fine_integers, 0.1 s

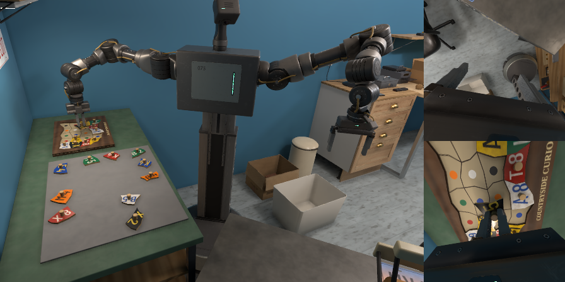R 49 -743 79, 0 1 -100, -63 78 1, 15. L 359 522 256, 0 0 -100, 0 -100 0, 110. Base. Camera 1286 155 718, -88 -12 -46, -16 99 4
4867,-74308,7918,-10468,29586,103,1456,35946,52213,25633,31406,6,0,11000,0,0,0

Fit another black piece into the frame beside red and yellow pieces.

322,-76898,7706,-7600,30517,22,956,35967,52217,25669,31413,4,1,11000,0,-7,-2
